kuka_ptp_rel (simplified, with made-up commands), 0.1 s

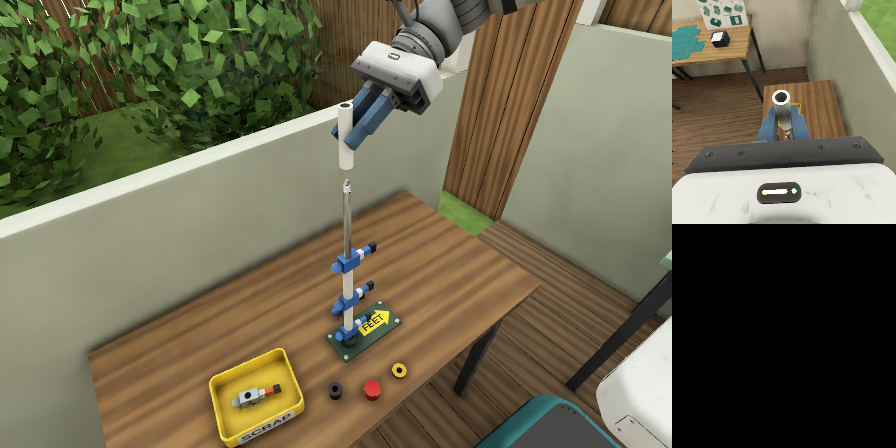R joints -26 21 91 61 60 83, 526 417 523, -7 81 -58, 100 8 -1, 18. Torso joints 529. Camera 174 643 751, 64 -37 -68, -52 -85 -3

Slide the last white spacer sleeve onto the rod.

PTP_REL {A1 0.00, A2 0.49, A3 0.89, A4 0.72, A5 -0.65, A6 -1.42}
GRIP(0.1)
